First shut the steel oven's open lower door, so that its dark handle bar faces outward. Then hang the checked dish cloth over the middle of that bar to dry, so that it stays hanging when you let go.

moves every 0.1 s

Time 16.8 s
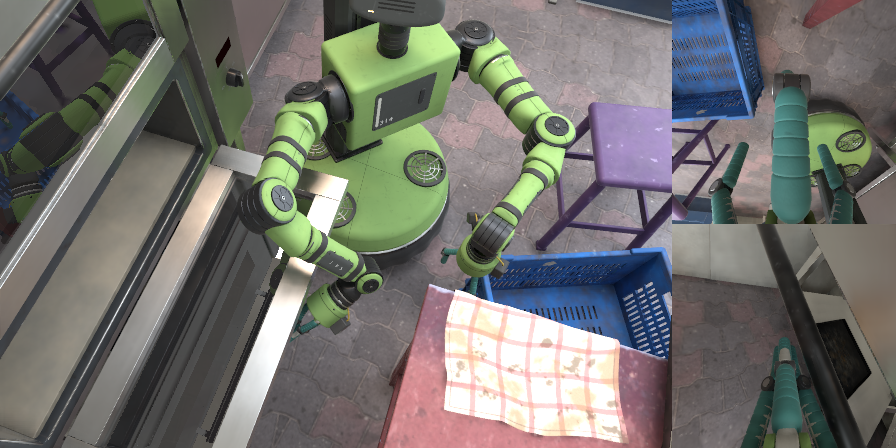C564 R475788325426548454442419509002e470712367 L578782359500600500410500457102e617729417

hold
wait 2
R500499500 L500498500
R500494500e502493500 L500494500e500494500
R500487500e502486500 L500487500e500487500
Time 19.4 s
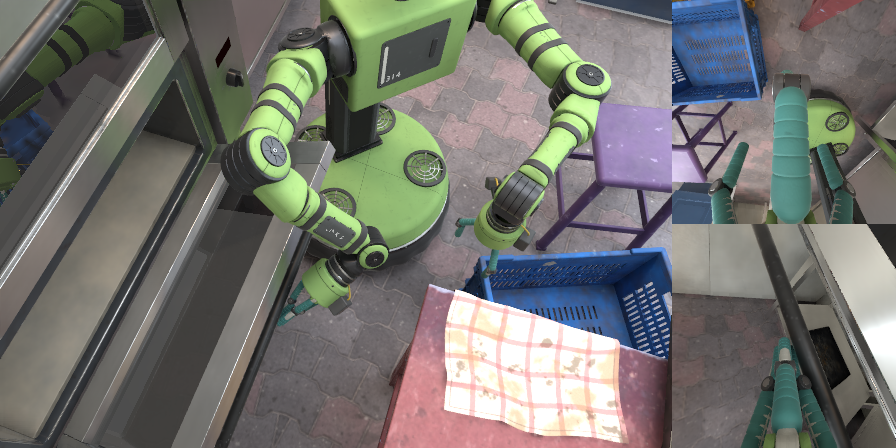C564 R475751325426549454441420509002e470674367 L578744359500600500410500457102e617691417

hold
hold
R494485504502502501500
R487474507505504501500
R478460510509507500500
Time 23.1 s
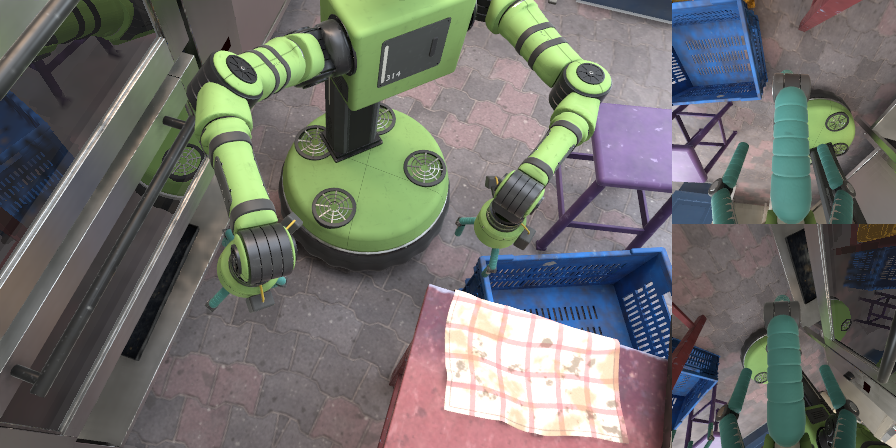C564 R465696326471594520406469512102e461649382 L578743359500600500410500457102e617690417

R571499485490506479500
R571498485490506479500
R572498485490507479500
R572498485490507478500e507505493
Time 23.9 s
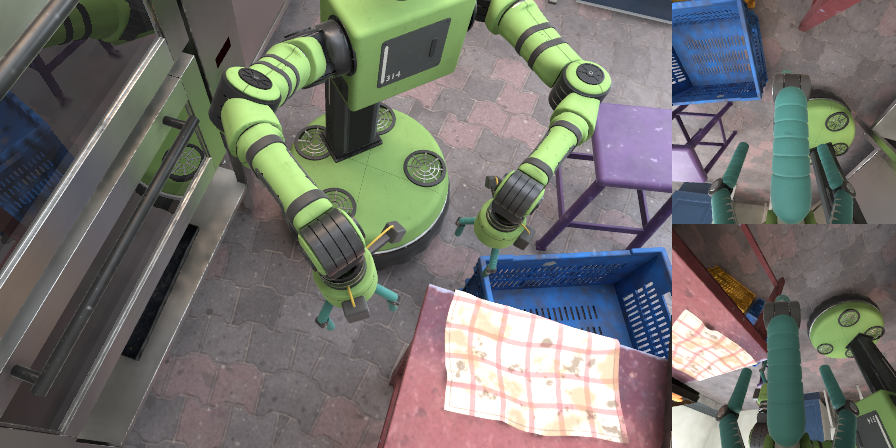C564 R513695316520598498406519528102e468652378 L578743359500600500410500457102e617691417

R569498483490506478500
R567500482490507478500
R563502481490507478500
R561504480490507478500
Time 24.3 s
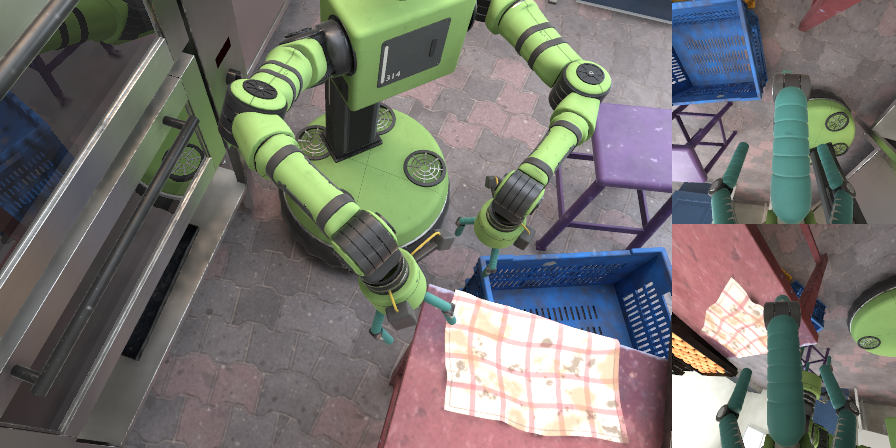C564 R535695310542590486416545531102e471655375 L578743359500600500410500457102e617690417

R557505479490507478500
R554507478489507478500
R551508477489507478500
R549510477489507478500
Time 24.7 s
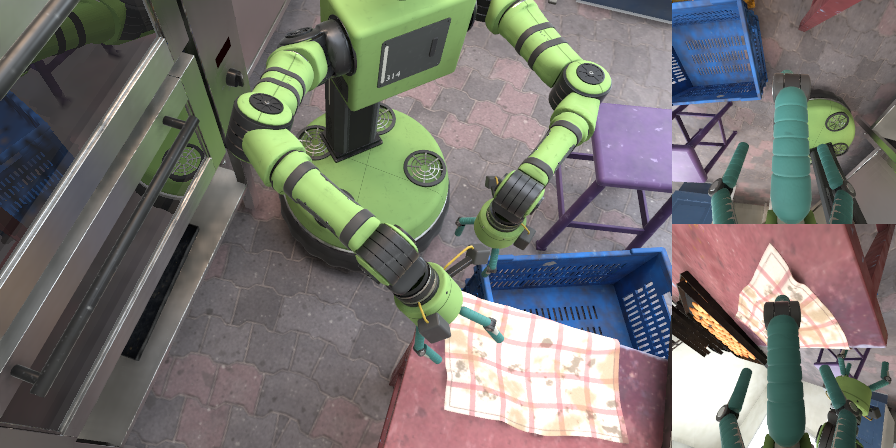C564 R553698303561574472432567531102e473659372 L578743359500600500410500457102e617690417

R546514478490506479500
R541519480491505482500
R528525486494504487500
R514528492
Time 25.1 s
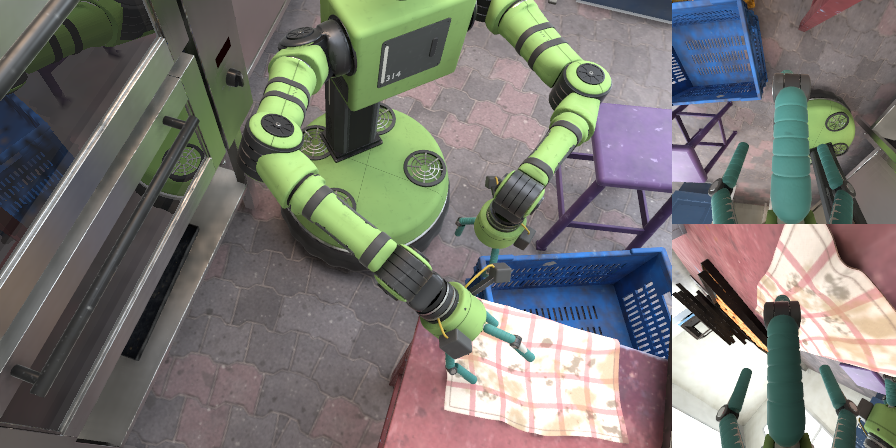C564 R566704296572559462448581528102e476666368 L578743359500600500410500457102e617690417

R504522497
hold
hold
hold
hold
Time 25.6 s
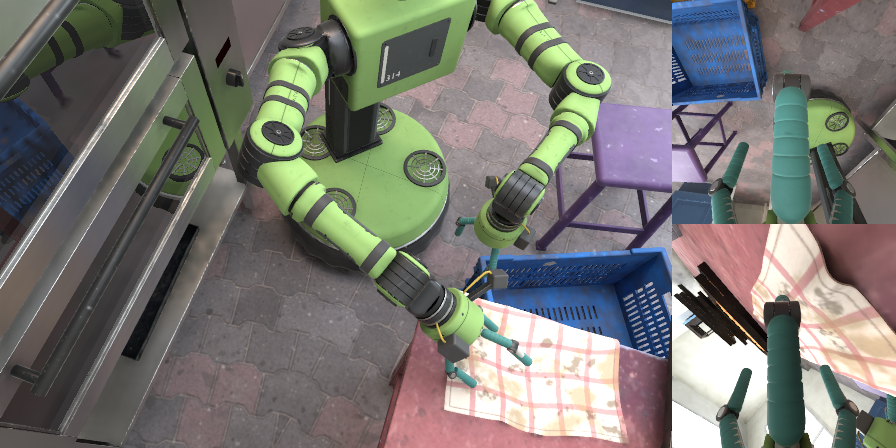C564 R566708296572557461450582527102e476669367 L578743359500600500410500457102e617690417

R500501500
R500504500
R500506500
R500508500
R500507500499500500500
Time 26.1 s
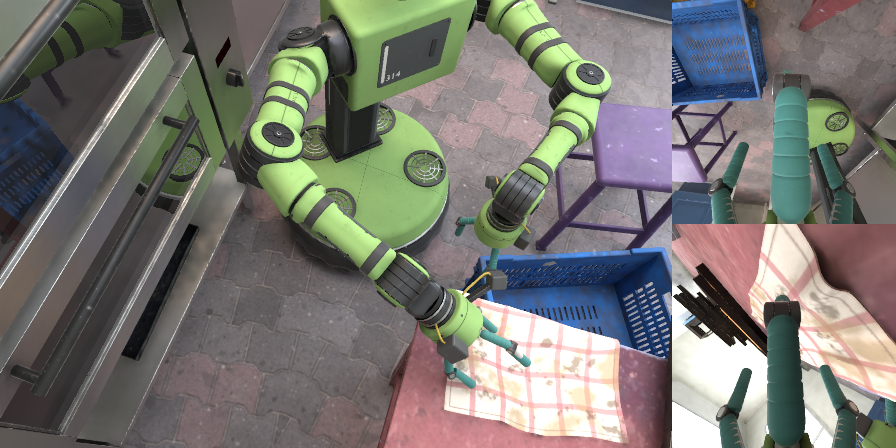C564 R566710296572557461450582527102e476669367 L578743359500600500410500457102e617690417

R500507500
R499507500
R499507500
R500508500
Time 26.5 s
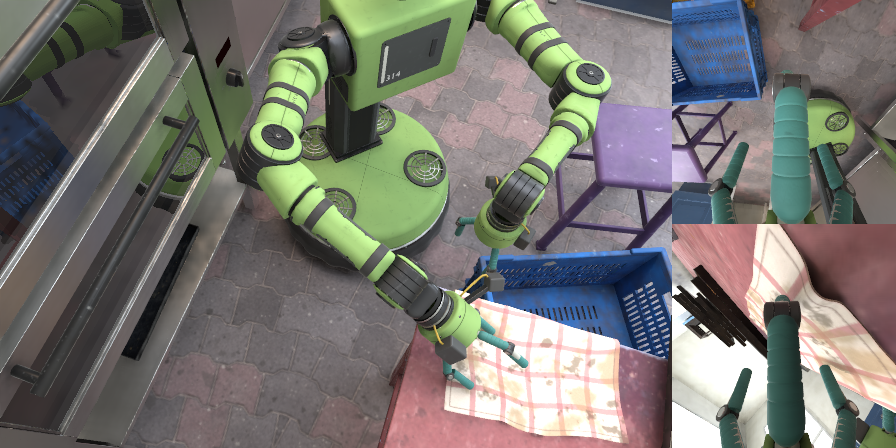C564 R566712296572557461450582527102e475670367 L578743359500600500410500457102e617690417

R500508501
R500509501
R500511500
R500501499
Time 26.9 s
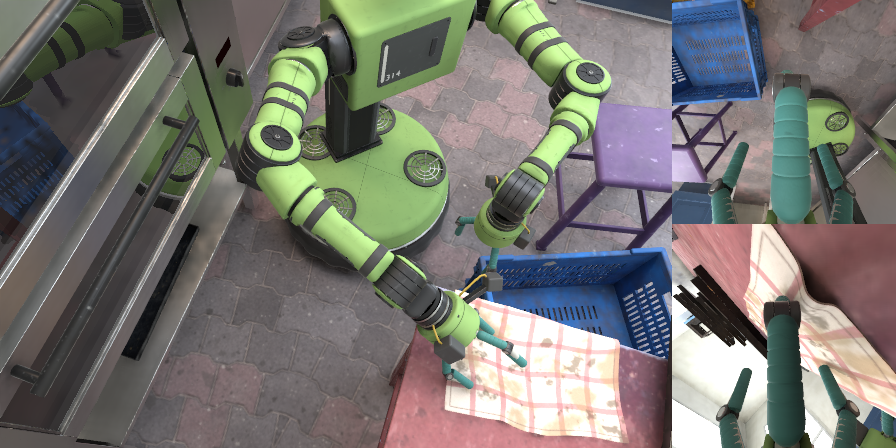C564 R566713296573556460450583526102e475671367 L578743359500600500410500457102e617690417

hold
hold
hold
hold
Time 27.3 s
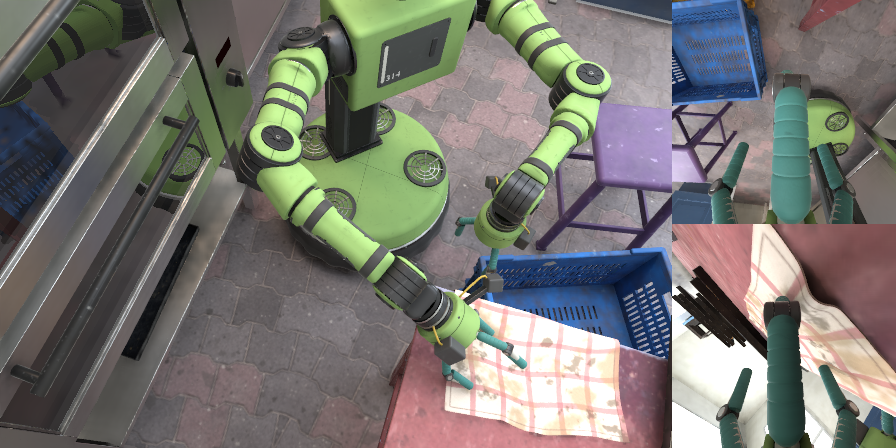C564 R566713296572557461450582527102e475671367 L578743359500600500410500457102e617690417

hold
hold
hold
R500501500500500500460
R500503500500500500460
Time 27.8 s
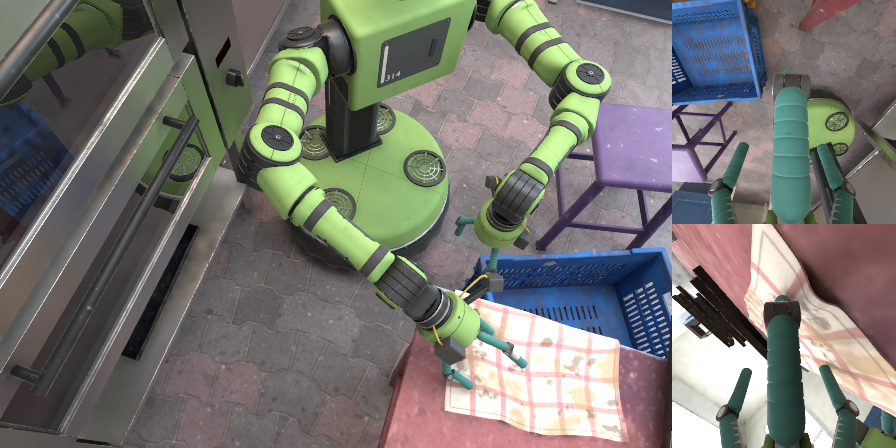C564 R566713296572557461450582527100e475671367 L578743359500600500410500457102e617690417

R500504500500500500460
R500504500500500500460
R500502500500500500460
R501501500500500500460
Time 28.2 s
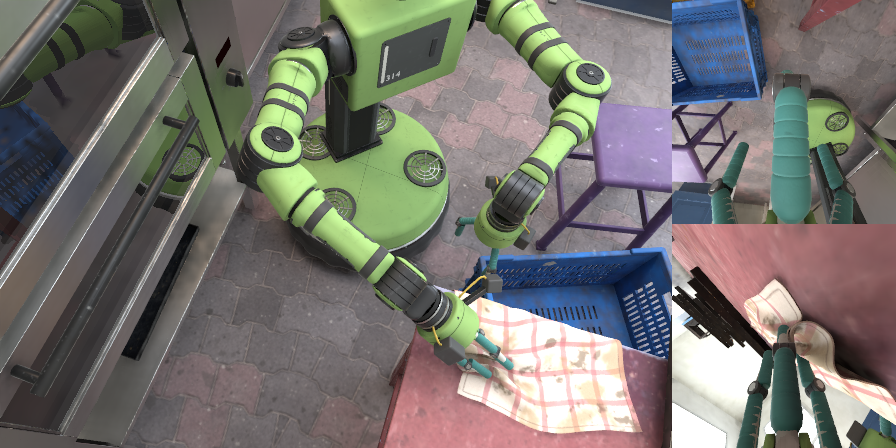C564 R566714296572557461449582527022e475671367 L578743359500600500410500457102e617690417

R501500500500500500477
hold
R500499500
hold
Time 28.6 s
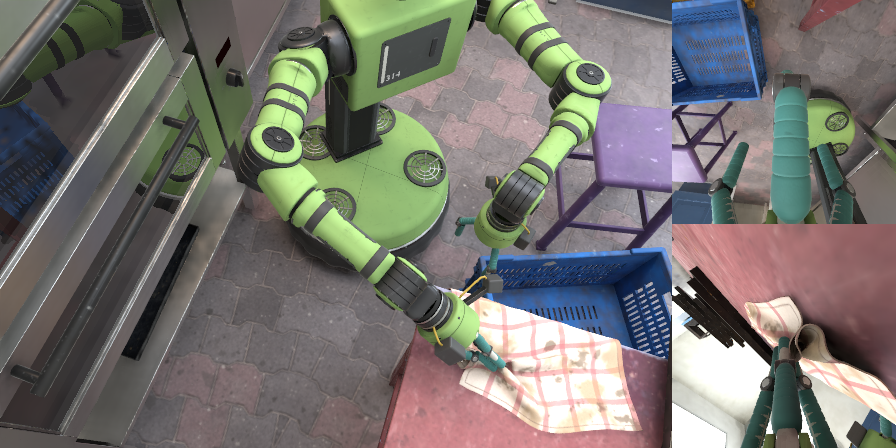C564 R566714296572557461449582527004e476671367 L578743359500600500410500457102e617690417

hold
hold
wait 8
R489488499501505502500
R478475498502510504500
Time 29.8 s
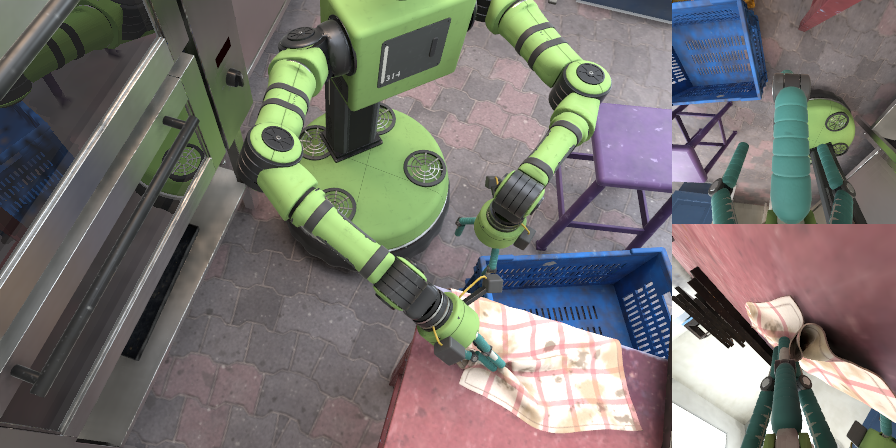C564 R566714296572558461449582528004e475670367 L578743359500600500410500457102e617690417

R465460498503516506500
R458453498505519507500
R454450498505520508500e489458525
R452448498506521508500e488469521
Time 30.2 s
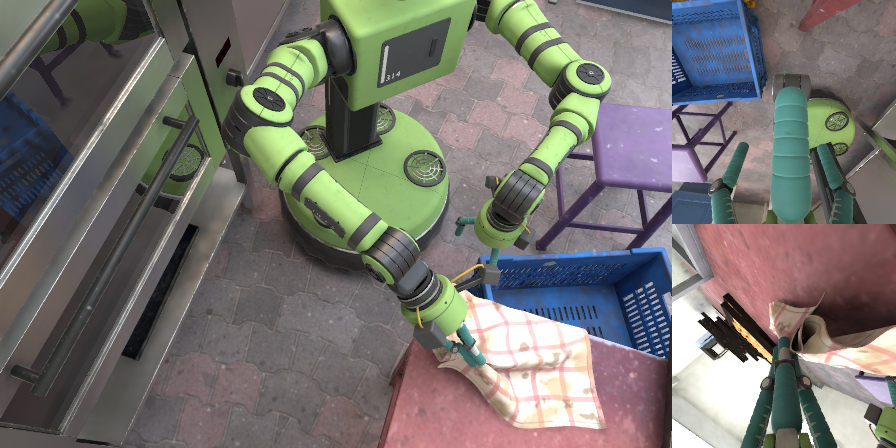C564 R553699295559564450451577541004e472655374 L578743359500600500410500457102e617690417

R451449498505521509500e487479517
R450448498505522509500e490485513
R450450500504523509500e493487512
R449451501504523508500e497486512
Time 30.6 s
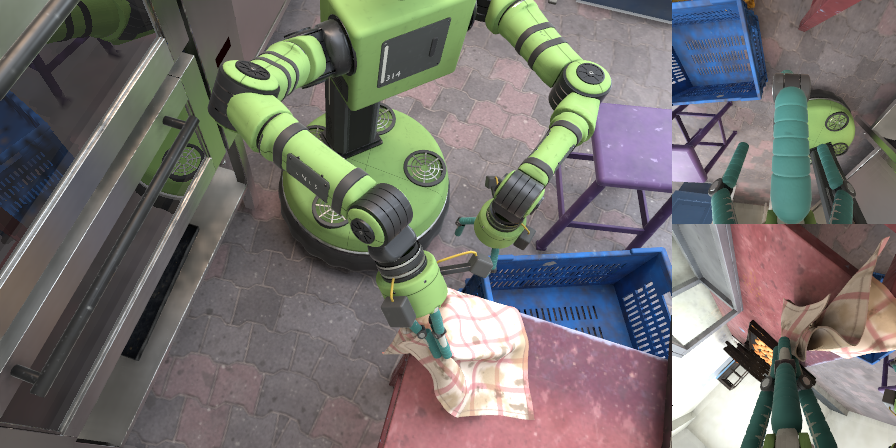C564 R537682295539572442455569557004e468649379 L578743359500600500410500457102e617690417

R448453503503523508500e499486512
R448455504502523508500e501486511
R448458506502524509500e503488509
R449461508501524508500e504488508
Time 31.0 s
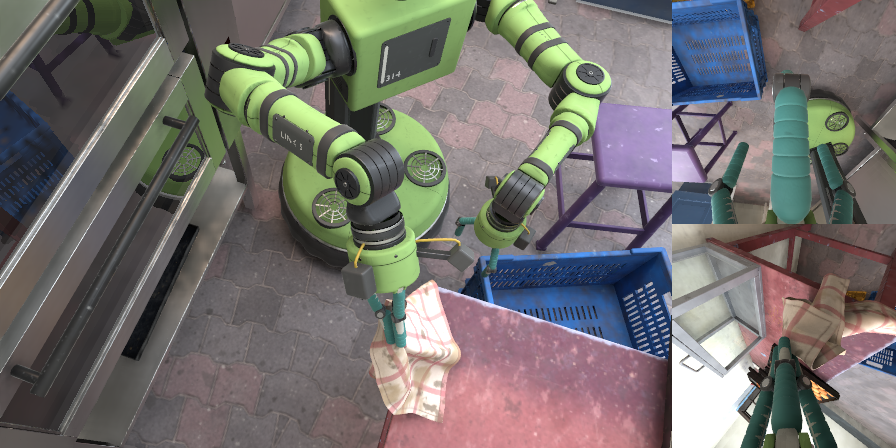C564 R519667296516576437466564569004e467645383 L578743359500600500410500457102e617690417

R449463509501524508500e505488509
R449465511500523508500e504490508
R448466512500523508500e505490508
R449468513499523508500
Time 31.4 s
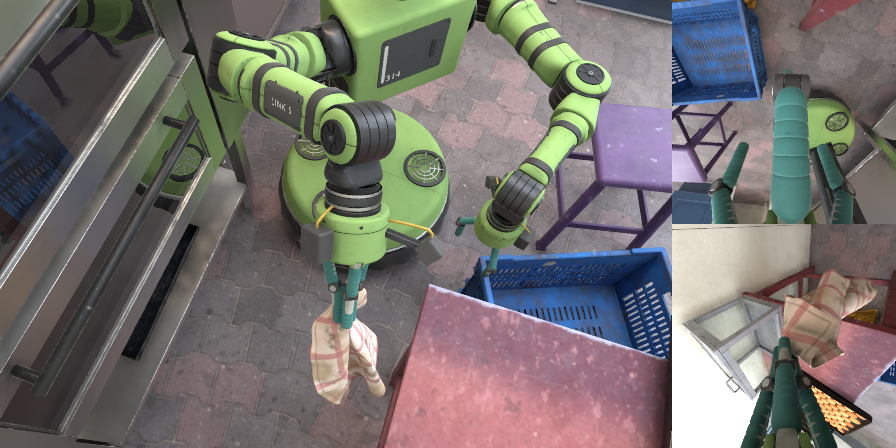C564 R502654300492577436481562576004e468641386 L578743359500600500410500457102e617690417

R449469514498524508500
R450470516498524509500
R451471517497523509500
R452471519497523509500e503493506
